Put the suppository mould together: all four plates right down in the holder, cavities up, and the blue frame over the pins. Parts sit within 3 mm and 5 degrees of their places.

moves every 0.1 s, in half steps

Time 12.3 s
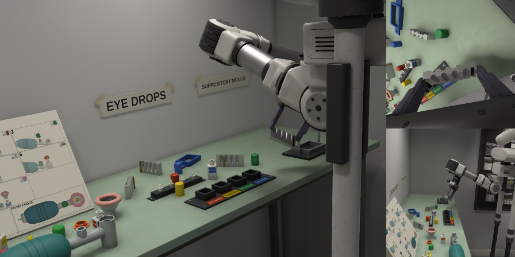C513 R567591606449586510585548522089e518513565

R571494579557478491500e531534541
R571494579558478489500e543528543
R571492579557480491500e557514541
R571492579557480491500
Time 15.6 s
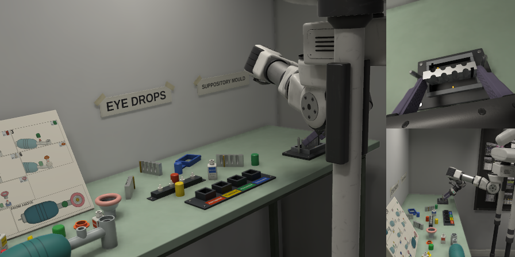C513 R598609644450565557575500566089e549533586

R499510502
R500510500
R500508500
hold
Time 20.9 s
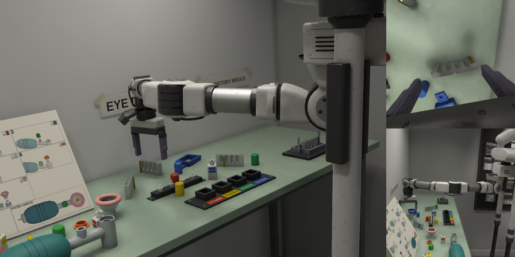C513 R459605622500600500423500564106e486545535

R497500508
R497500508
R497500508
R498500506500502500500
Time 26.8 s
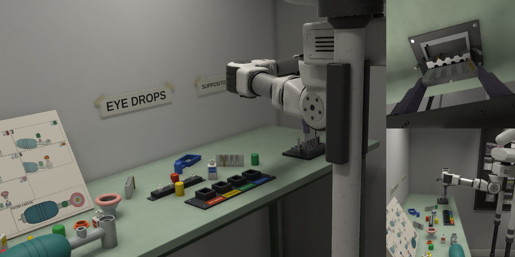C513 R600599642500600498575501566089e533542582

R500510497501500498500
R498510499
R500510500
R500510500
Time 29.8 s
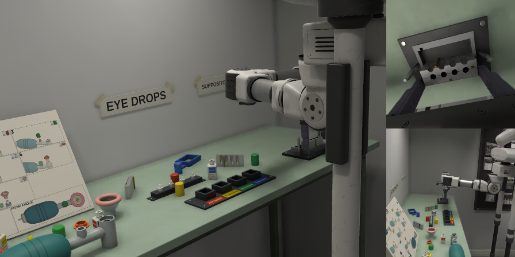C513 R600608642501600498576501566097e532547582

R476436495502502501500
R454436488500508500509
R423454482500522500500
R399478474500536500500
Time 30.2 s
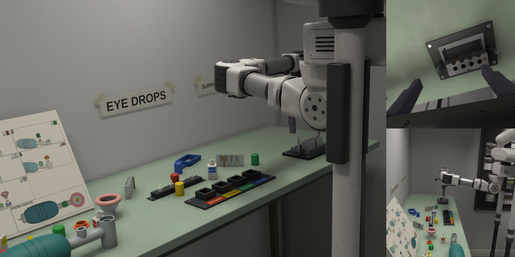C513 R587597639500600499583501556106e524540577

R391494472501544498500
R388498472501546498500
R388500472500546500500
R391500472502548501500
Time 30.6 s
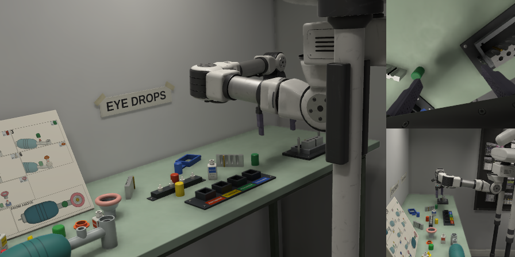C513 R563596633500600499597500525106e507540564

R391500472502548501500e438512433
R389500473500548500500
R389502473501548498500
R391504472501546498500
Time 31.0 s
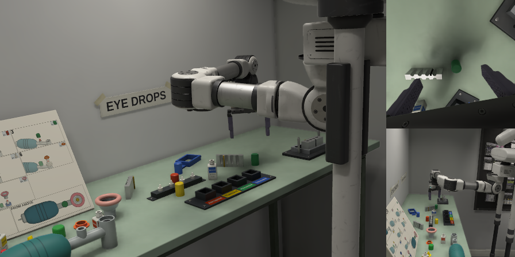C513 R538597626500600500599500489106e494542549

R399516474500538500500
R416528478500526500500
R447536487500514500500
R474534495
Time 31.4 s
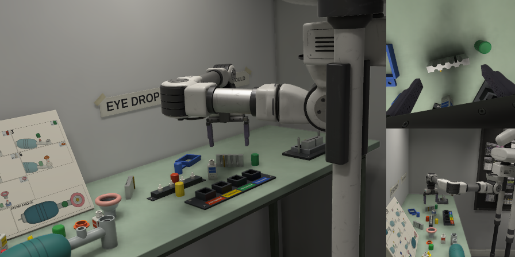C513 R523603622500600500596499472106e488545538

R493522500
hold
R500500500
hold
R500502500
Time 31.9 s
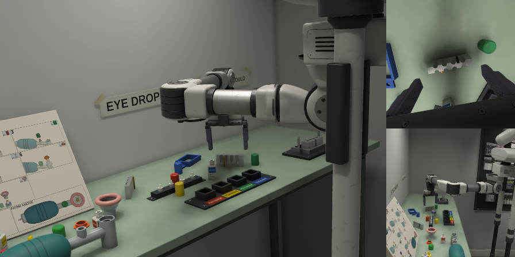C513 R522605622500600500596500472106e488547538

R500512500
R502522501500502500500
R502526501
R502528501500502500493
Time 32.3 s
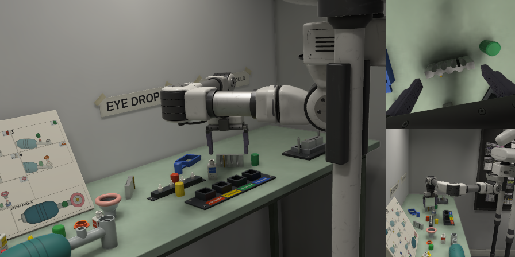C513 R522609622500600500596500471106e488549538

R500528500
R500524500
R500514500
hold
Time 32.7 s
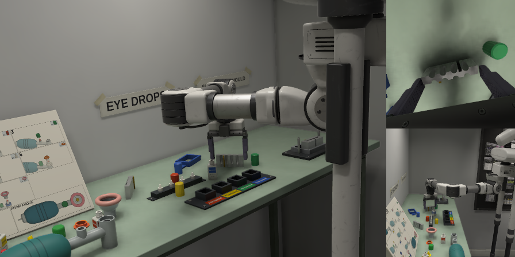C513 R522614623500600500596500471099e488551538

hold
R500500500500500500479
hold
hold
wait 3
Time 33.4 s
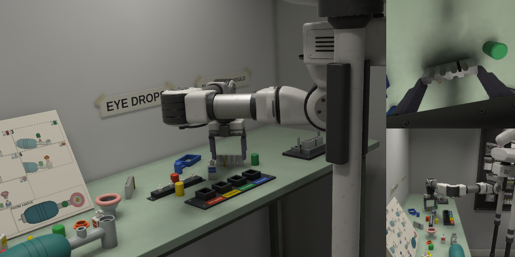C513 R523614623500600500596500471089e488551538

R500486500
R500468500
R500444500
R503424502502504501500
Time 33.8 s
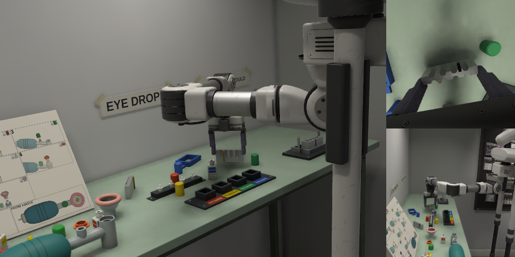C513 R523607623500600500596500471089e488548538

R526418509500524500500
R553424520500548500500
R571450529500566500500
R581478532500576500500
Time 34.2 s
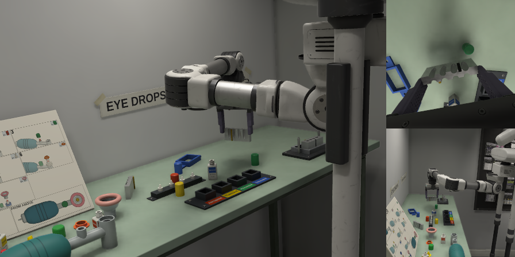C513 R533592626500600500582500442089e492540545

R584494532500580500500e538506559
R585500534501580498500e541512559
R586500533501582498500
R586500533500582500500
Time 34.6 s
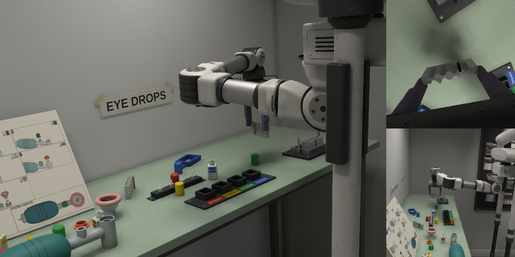C513 R551591634500600499534499406089e501541558

R583500533500582500500
R583500533500580500500
R585500534501580498500
R586500533501582498500
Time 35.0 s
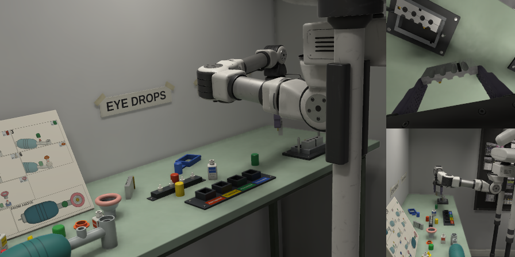C513 R570591641499600499474499404089e514541570

R587502534500580500500
R586508533500574500500
R575518530501554498500
R562528525501530498500
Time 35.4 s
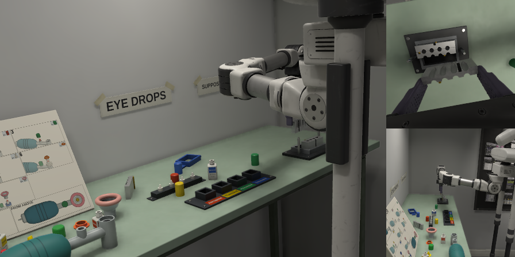C513 R588593648499600499429498430089e529542580

R536532515
R514530505
R502518501500500500500
hold
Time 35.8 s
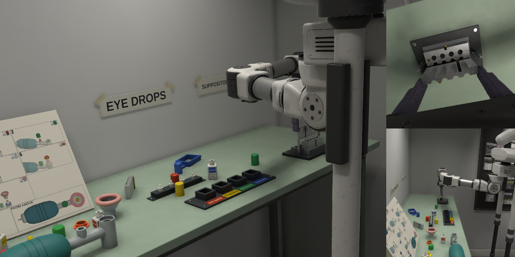C513 R593599650499600499425499434089e533545582

hold
hold
R500502500502500501500
R500506500
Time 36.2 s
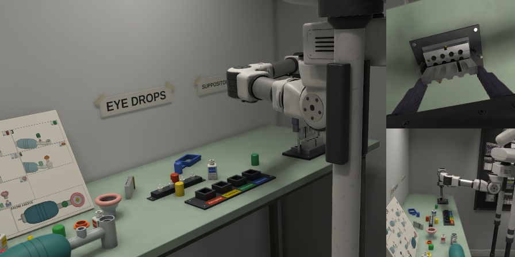C513 R593600650498600500425498434089e533545582

R500508500
R500510500
R500512500
R500510500
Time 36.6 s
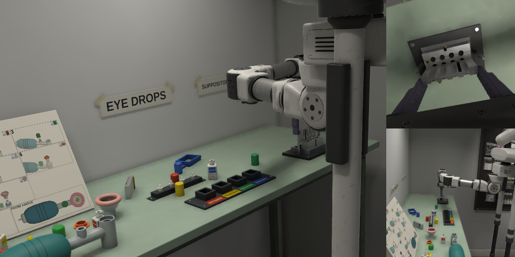C513 R593602650498600500425498434089e533546582

R500510500
R500510500
R500510500
R500510500
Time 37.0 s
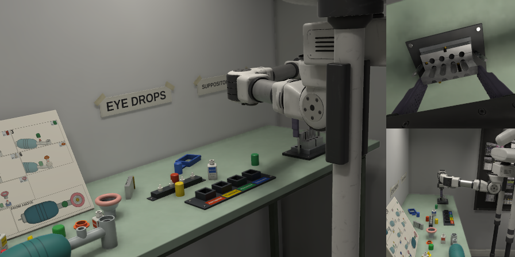C513 R593604650498600500425498434089e533547582

R500510497
R501510498
R500510500
R500510500
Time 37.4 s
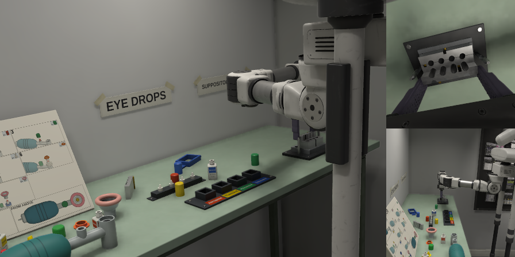C513 R593607650498600500425498434089e533548582

R500510500
R501510498
R501510498
R501510498
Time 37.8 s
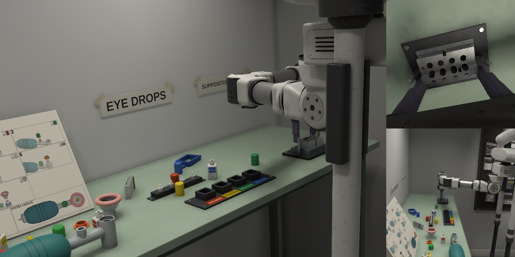C513 R593609650498600500425498434089e533550582

R500510500
R500510500
R500508500
hold
hold
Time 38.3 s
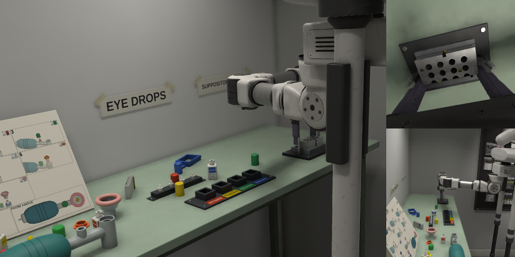C513 R593611650498600500425498434089e533551582

R500500500
hold
hold
hold
R500500500500500500510
R500500500500500500508
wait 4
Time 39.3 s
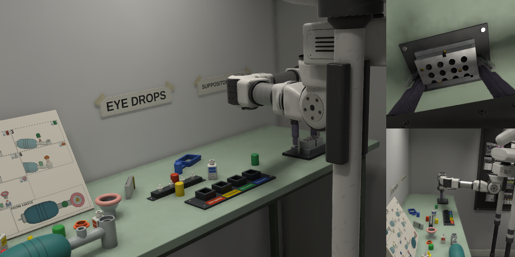C513 R593611650498600500425498434097e533550582

hold
hold
R500478500
R495456496500500500503
R474440488
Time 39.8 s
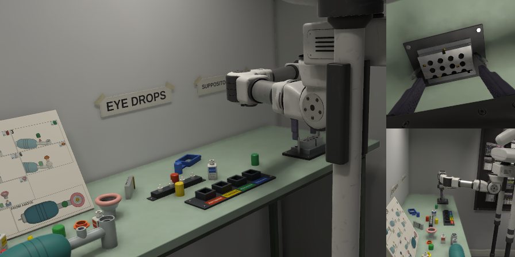C513 R592604649498600500425498434098e532548582

R448438476500498500509
R421456462500494500500
R402480453500490500500
R393494449500484500500
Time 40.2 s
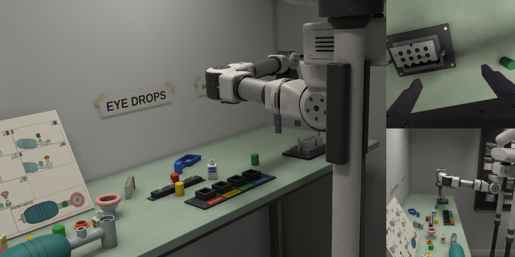C513 R574597641498600500429499430106e518543573

R393498446500482500500
R394500447500480500500
R393500449498480499500
R393500449498480499500e435506420
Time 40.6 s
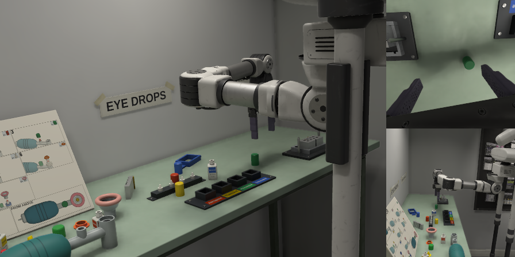C513 R550597629499600500440499420106e500543557

R393500449500480500500e440510417
R393500449500480500500
R393498449500478500500
R394500447500478500500
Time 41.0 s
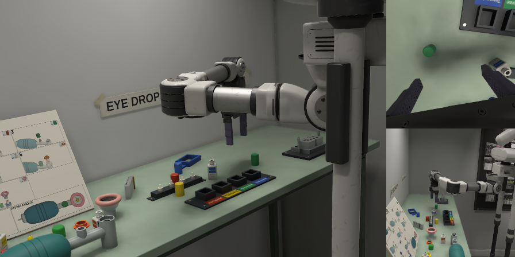C513 R527597618499600501454500411106e488544538

R393500449500480500500
R393500449498480499500
R393500449497480500500
R393500449499480502500
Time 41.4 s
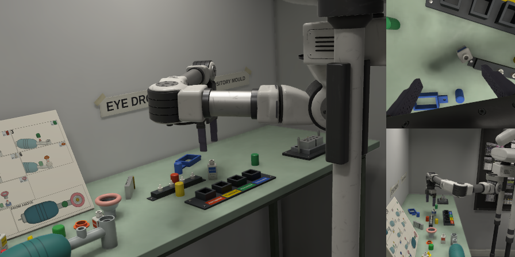C513 R504597606499600500468499405106e482544520

R393500449500480500500
R393500449500480500500
R393502449500480500500
R393502449500480500500e497508442
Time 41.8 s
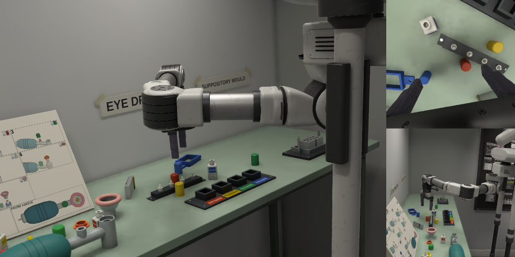C513 R480597595500600500483500402106e480545505

R393500449500480500500e498508456
R392500450500480500500
R393504449500482500500
R401514452500488500500
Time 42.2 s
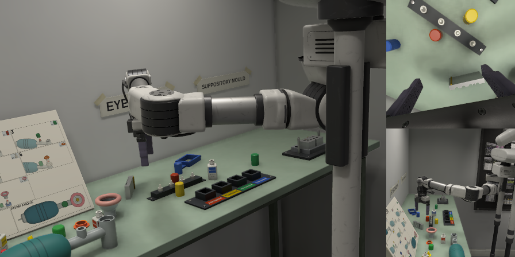C513 R457597584501600500496500400106e479546496

R415526460500494500500
R444534475
R473536487500498503500
R491524496
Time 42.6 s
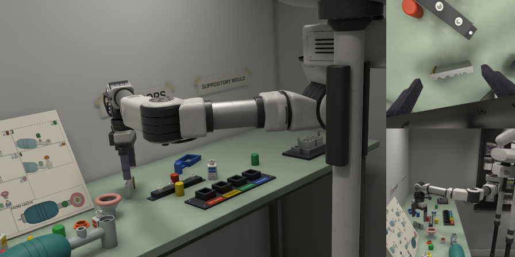C513 R446604578500600500499500400106e479549494

hold
hold
R500500500
R500502500
R500512500
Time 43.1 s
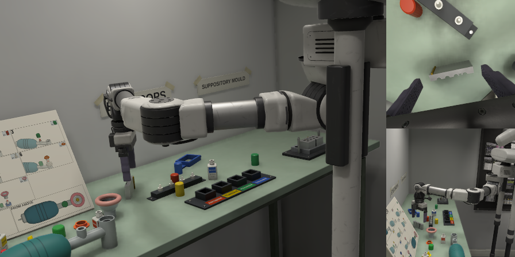C513 R446605579500600500499500400106e479549493

R499522502
R499526502
R499526502500500500493
R500526500
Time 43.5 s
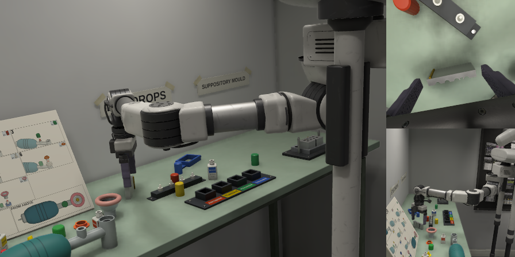C513 R446610579500600500499500400106e480552494

R500526500
R500516500
hold
hold
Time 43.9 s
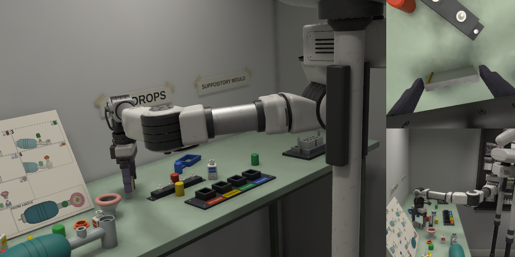C513 R446613579500600500499500400099e480554494

R500500500500500500479
hold
hold
hold
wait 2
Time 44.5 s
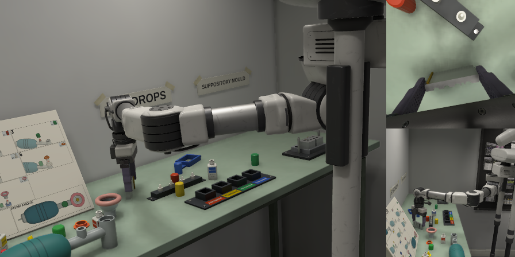C513 R446613579500600500499500400089e480554494

R500486500
R500466500
R498440499
R504422501
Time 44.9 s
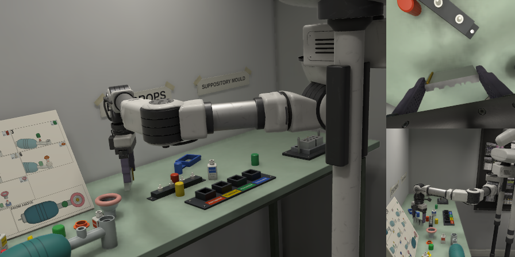C513 R446604579500600500499500400089e479550494

R531418516500494500500
R563426533498484499500
R587454544498470499500
R602480551500458500500e499492527
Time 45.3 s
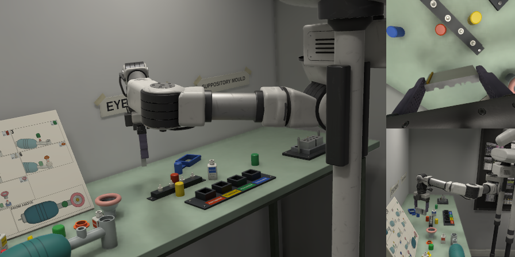C513 R460591586500600500515500401089e480542497

R608496553500450500500e499502534
R609498555500446497500
R610500554500444497500
R610500554500442500500
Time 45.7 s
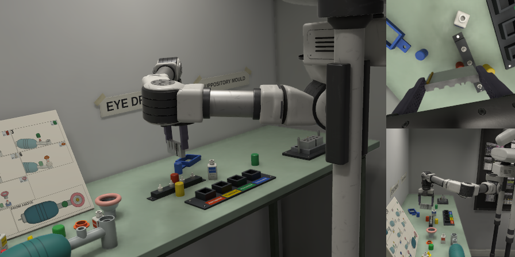C513 R484591598500600500553500415089e480542505

R607498554500442500500
R607498554501444498500
R609500555501444498500
R610500554498442499500
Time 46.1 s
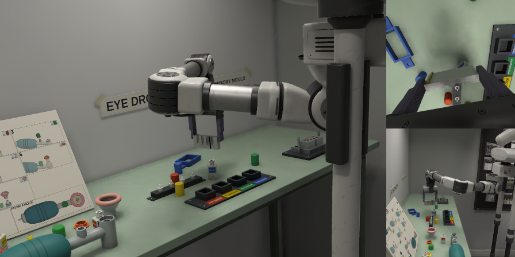C513 R508591610500600501583501445089e482539520

R608500553498442499500e523494578
R607498554500442500500e530496583
R607498554500442500500
R607500554500444500500
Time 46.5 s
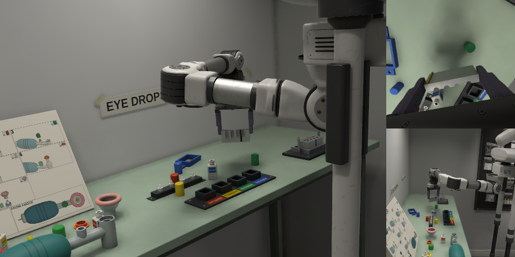C513 R532591622499600501599501485089e489537538

R607500554500444500500
R607500554500442500500
R607500554500442500500
R609500555500444500500
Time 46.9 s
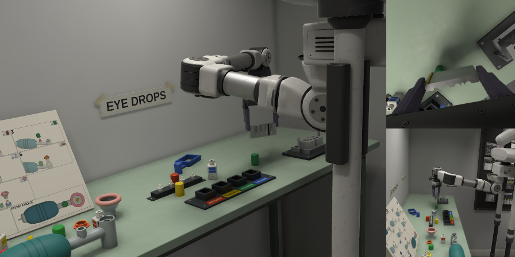C513 R556591634499600501596501528089e501535557

R607500554502444501500
R608500553502446501500
R608502553500454500500e588504570
R604508552500466500500e591512565
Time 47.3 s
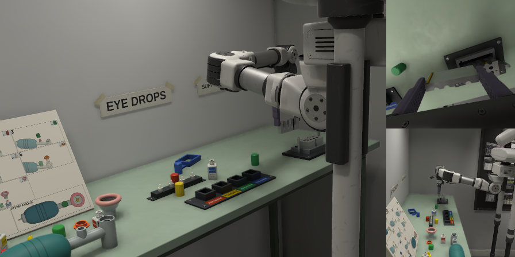C513 R577591644499600501581501558089e519534573

R586520543500480500500
R563530533500490500500
R534534518
R512530507
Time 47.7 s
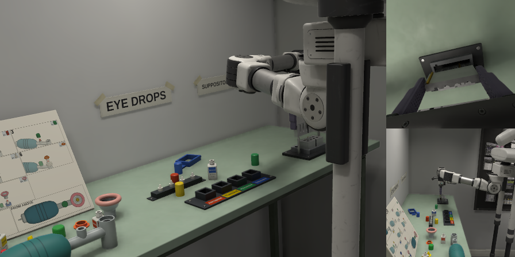C513 R591597651498600500575501566089e533538582

R502518501
hold
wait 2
R500500500
R500504500
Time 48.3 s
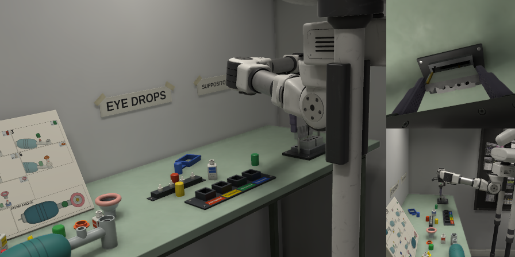C513 R591600651499600501575501566089e533539582

R498506499498500499500
R498508499
R500510500
R500510500
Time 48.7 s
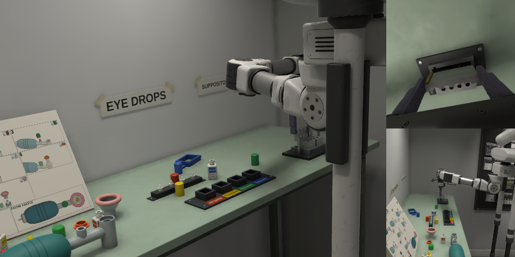C513 R591601651499600500575501566089e533540582

R500510500
R500510500
R500510500
R500510500
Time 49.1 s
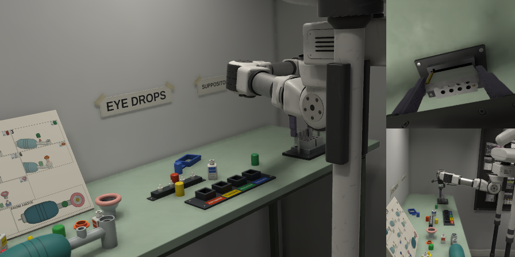C513 R591604651499600500575501566089e533541582

R501510498
R501510498
R500510500
R500510500
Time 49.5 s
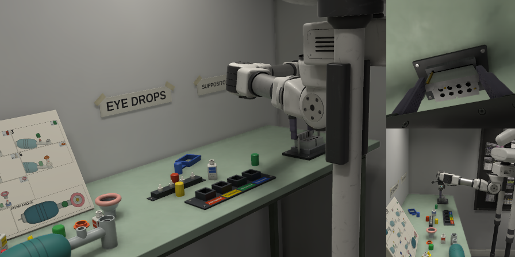C513 R591606651499600500575501566089e533542582

R500510500
R500510500
R500510500
R500510500
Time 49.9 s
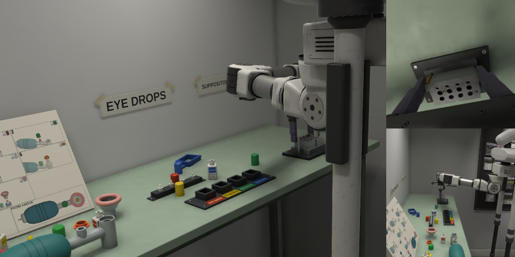C513 R591609651499600500575501566089e533544582

R500510500
R500510500
R500508500
hold
